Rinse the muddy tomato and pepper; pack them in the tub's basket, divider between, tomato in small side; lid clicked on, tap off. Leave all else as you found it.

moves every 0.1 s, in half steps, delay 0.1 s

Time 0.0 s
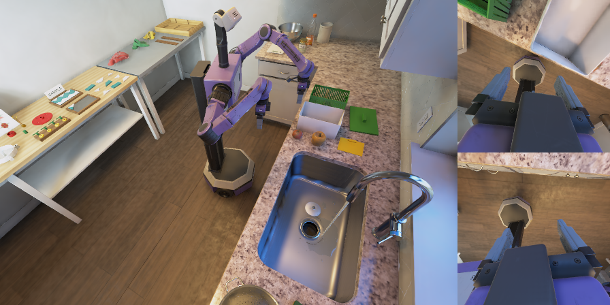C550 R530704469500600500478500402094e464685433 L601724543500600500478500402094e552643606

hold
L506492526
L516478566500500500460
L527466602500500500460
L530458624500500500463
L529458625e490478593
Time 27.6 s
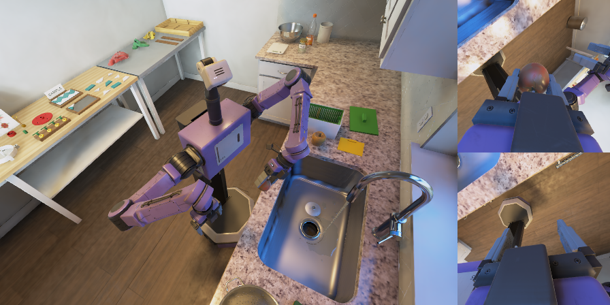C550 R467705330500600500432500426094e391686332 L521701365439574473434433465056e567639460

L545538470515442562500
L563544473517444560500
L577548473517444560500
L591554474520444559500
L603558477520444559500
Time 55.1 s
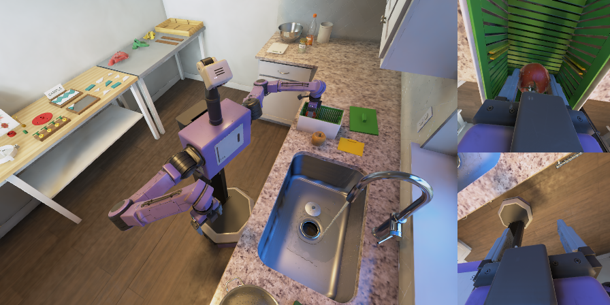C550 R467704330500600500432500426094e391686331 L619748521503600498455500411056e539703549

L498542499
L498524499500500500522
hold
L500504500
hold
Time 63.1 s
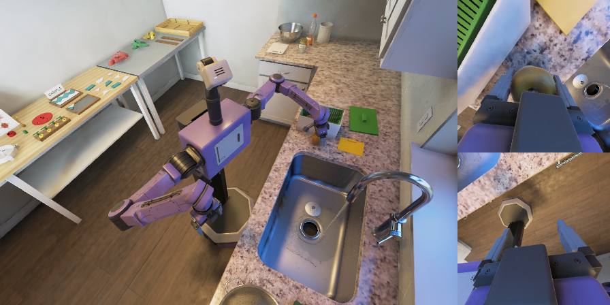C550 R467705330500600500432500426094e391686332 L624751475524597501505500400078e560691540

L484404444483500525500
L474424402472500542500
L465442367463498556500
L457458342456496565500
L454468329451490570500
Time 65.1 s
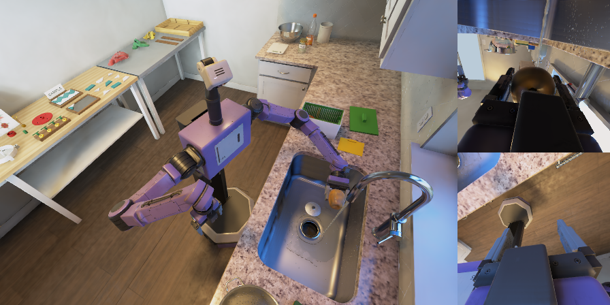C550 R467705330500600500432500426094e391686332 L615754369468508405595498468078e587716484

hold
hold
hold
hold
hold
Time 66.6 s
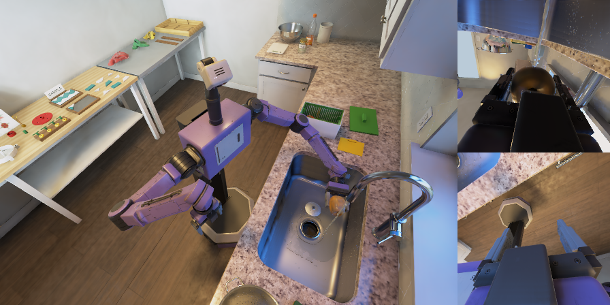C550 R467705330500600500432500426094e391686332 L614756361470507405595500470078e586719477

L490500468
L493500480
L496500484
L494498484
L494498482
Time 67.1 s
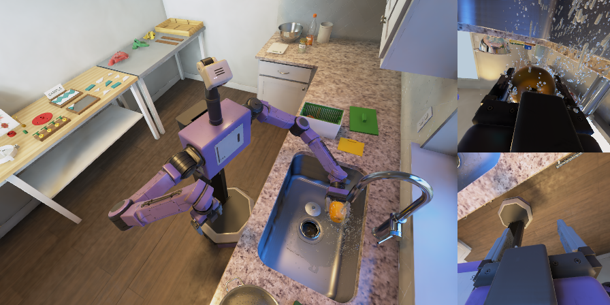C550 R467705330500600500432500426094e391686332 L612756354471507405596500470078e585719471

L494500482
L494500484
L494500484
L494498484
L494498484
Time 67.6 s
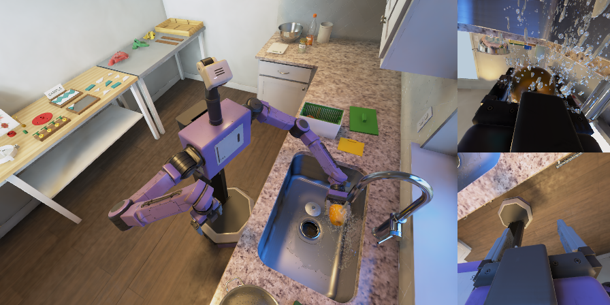C550 R467705330500600500432500426094e391686332 L611756350470507405596500470078e585719468

L494498484
L494500484
L494500482
L496500482
L496498484
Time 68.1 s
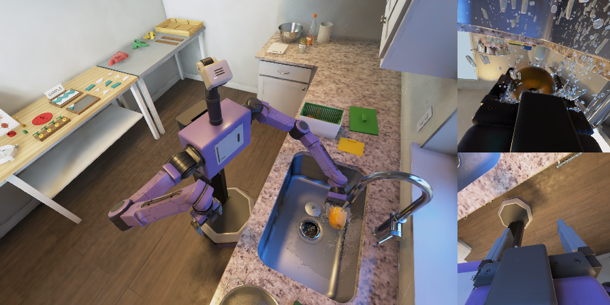C550 R467705330500600500432500426094e391686332 L609756347470507405596500470078e584720465

hold
L499498498
L502498507
L505498514
L506500518
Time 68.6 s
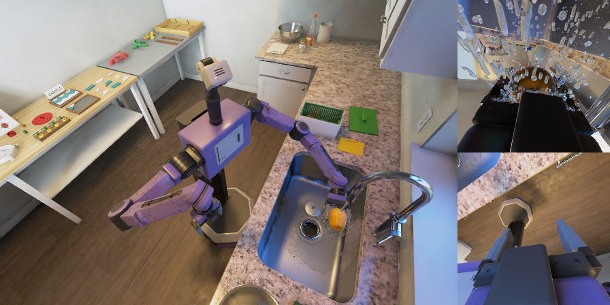C550 R467705330500600500432500426094e391686332 L609756346471507405596500471078e584720463

L504500518
L504500518
L506498518
L506498518e500506516
L504498518
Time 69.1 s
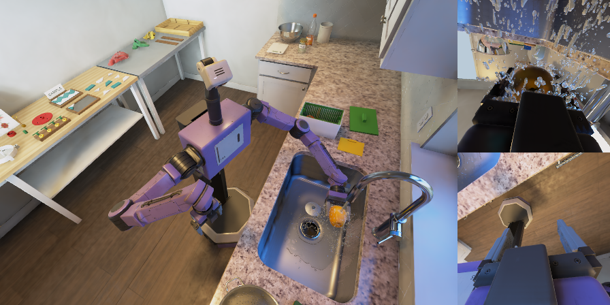C550 R467705330500600500432500426094e391686332 L610756349471507405596500471078e584719467

L504500518
L506500518
L506500518
L506498516
L504498518
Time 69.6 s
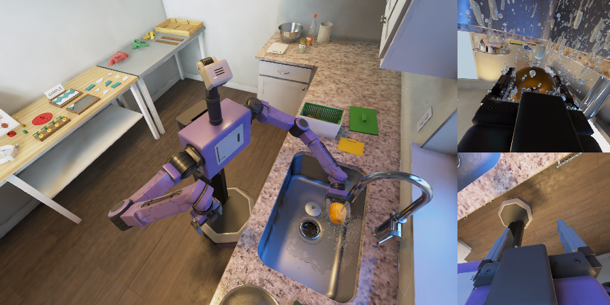C550 R467705330500600500432500426094e391685332 L611756353471507405596500471078e585720470

L506500518
L504500518499500498500
L504500516496502491500
L504498509486504459500
L505498505475506423500
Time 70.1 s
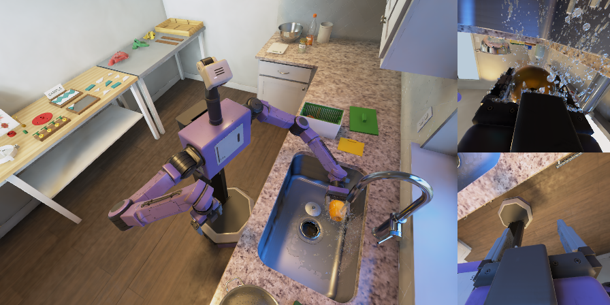C550 R467705330500600500432500426094e391685332 L612756356470507405595497470078e585720473

L504496501468506394500
L502496499464508383500
L502496499463508381500
L502496499463508381500e490522499
L502496501461508382500
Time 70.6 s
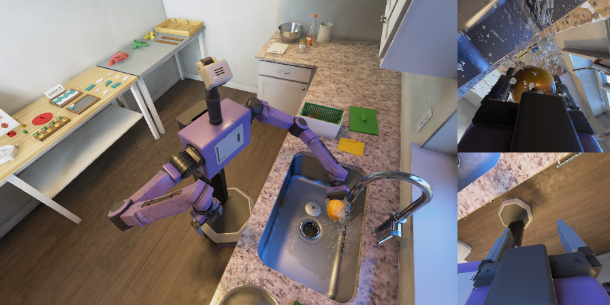C550 R467705330500600500432500426094e391685332 L613755357471507405563427475078e584722473

L500496500462508383500
L500496500463508381500
L500494500463508381500
L500496500463508381500
L500494500461510380500e485522500
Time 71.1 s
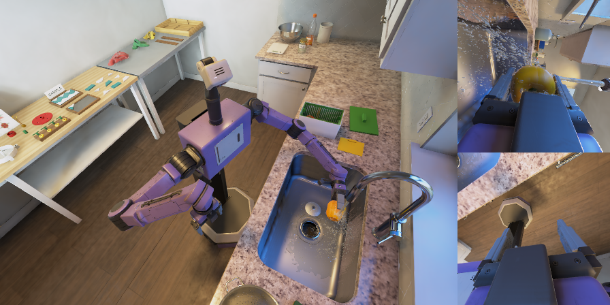C550 R467705330500600500432500426094e391685332 L613755357471507405482402498078e582726474

L498496501463508381500
L498496501463508381500e493514504
L496498501463508381500
L498496501462508383500e499500502
L494498498467508396500
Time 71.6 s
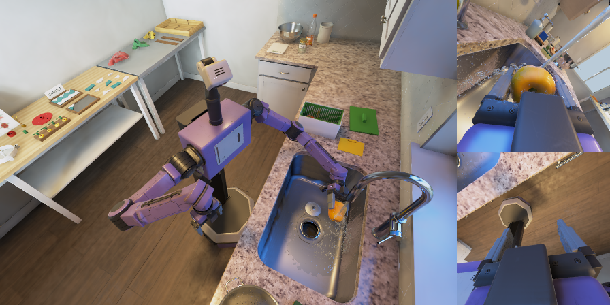C550 R467704330500600500432500426094e391686332 L613754357471507405411461524078e580729474

L495498495474506419500
L494498490485504448500e502498494
L493498486e504494491
L494498482e505492489
L494500482e502496486
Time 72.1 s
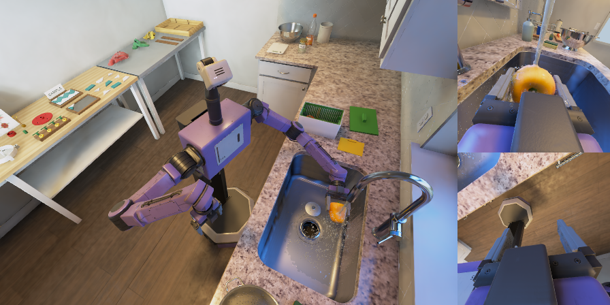C550 R467705330500600500432500426094e391686332 L612754355470507405404499530078e580729473

L494500482
L494500482
L494498482
L494498482
L494498482
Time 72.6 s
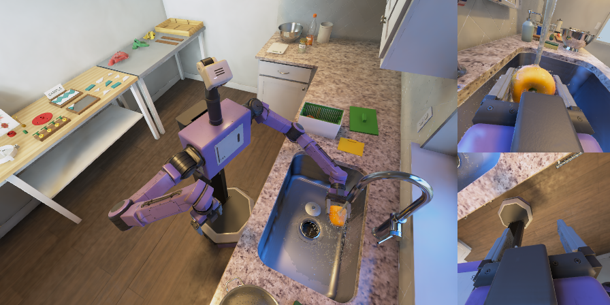C550 R467705330500600500432500426094e391686332 L611754351470507405404499530078e580728470

L492498481
L492500481
L494500482
L494500482
L494498482
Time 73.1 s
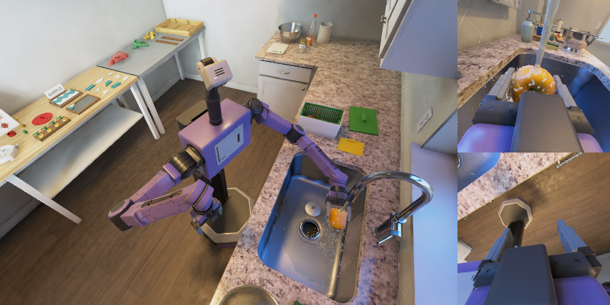C550 R467705330500600500432500426094e391686332 L610754347470507405404499530078e580728467

hold
hold
hold
hold
hold
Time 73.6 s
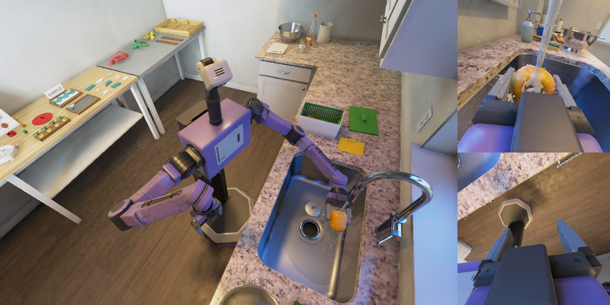C550 R467705330500600500432500426094e391686332 L609754345471507405404499529078e579728465

hold
L500500506
L503500511
L506500518
L506498518
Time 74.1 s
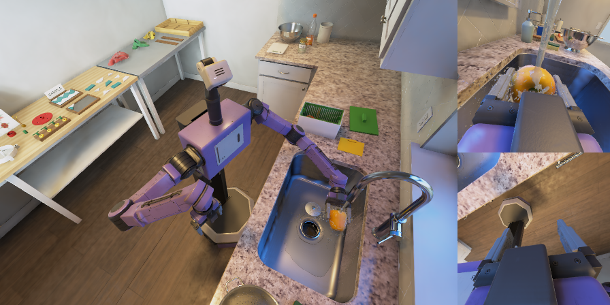C550 R467705330500600500432500426094e391686332 L609754346471507405404499529078e580728465

L505498520
L506498518498500499500
L505500520
L505500520
L505500520
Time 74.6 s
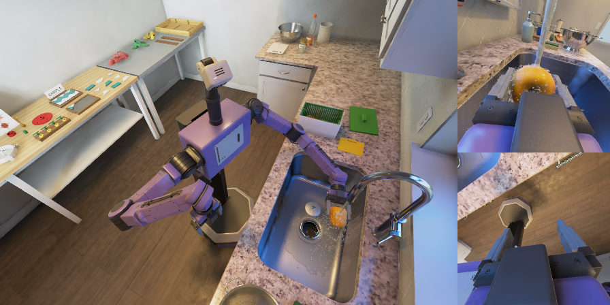C550 R467705330500600500432500426094e391686332 L610754350471507405404500529078e580728469

L506498518
L506498518
L506500518
L506500518
L507500520
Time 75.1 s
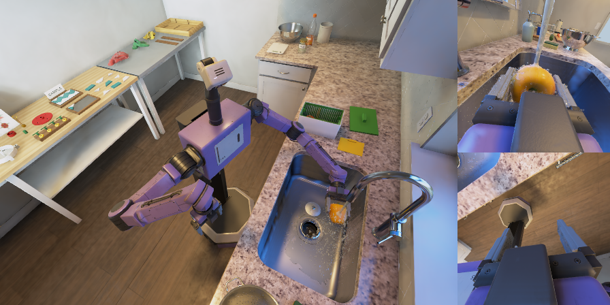C550 R467705330500600500432500426094e391686332 L612754354471507405404500529078e581728472

L509500529
L512500540
L515500554
L519498561
L515498547
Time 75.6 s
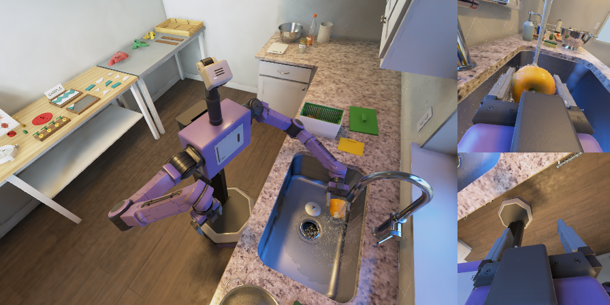C550 R467705330500600500432500426094e391686332 L614754362471507405404500529078e581728478

L507498527
hold
hold
hold
hold
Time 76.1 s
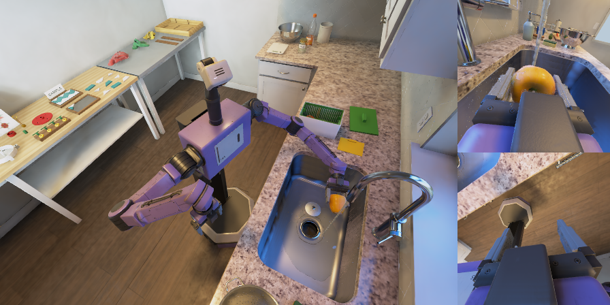C550 R467705330500600500432500426094e391686332 L615754366471507405404500530078e582727482

hold
hold
hold
hold
hold
